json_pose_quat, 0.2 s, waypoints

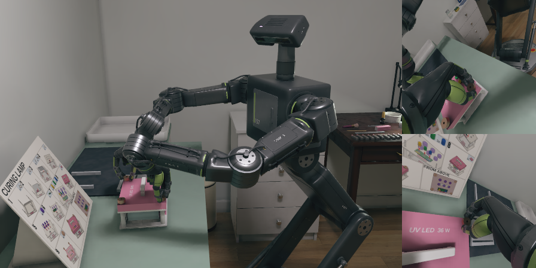R 582 -109 107, 0 0 -100, 76 -65 0, 18, tips 16 29 125, 23 62 125, 7 63 125, -10 42 56, -22 41 51. L 511 85 105, -1 0 -100, 65 76 0, 17, tips 17 -30 124, 24 -62 126, 6 -63 125, -10 -41 57, -22 -41 52. Base. Camera 782 1142 661, -34 -89 -31, -93 36 -2
{"right": {"position": [0.582, -0.109, 0.107], "rotation": [0.001, -0.907, -0.420, -0.002], "gripper": 0.018, "thumb": [0.016, 0.029, 0.125], "index": [0.023, 0.062, 0.125], "middle": [0.007, 0.063, 0.125], "ring": [-0.010, 0.042, 0.056], "little": [-0.022, 0.041, 0.051]}, "left": {"position": [0.511, 0.085, 0.105], "rotation": [0.002, -0.345, -0.939, 0.002], "gripper": 0.017, "thumb": [0.017, -0.030, 0.124], "index": [0.024, -0.062, 0.126], "middle": [0.006, -0.063, 0.125], "ring": [-0.010, -0.041, 0.057], "little": [-0.022, -0.041, 0.052]}, "base": [0.000, 0.000, 0.000]}

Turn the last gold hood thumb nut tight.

{"right": {"position": [0.581, -0.110, 0.107], "rotation": [0.001, -0.900, -0.436, -0.001], "gripper": 0.023, "thumb": [0.016, 0.027, 0.125], "index": [0.023, 0.066, 0.125], "middle": [0.007, 0.067, 0.125], "ring": [-0.010, 0.041, 0.057], "little": [-0.021, 0.042, 0.051]}, "left": {"position": [0.511, 0.084, 0.105], "rotation": [0.003, -0.329, -0.944, 0.002], "gripper": 0.024, "thumb": [0.017, -0.026, 0.124], "index": [0.024, -0.066, 0.126], "middle": [0.006, -0.067, 0.125], "ring": [-0.009, -0.041, 0.057], "little": [-0.021, -0.040, 0.052]}}
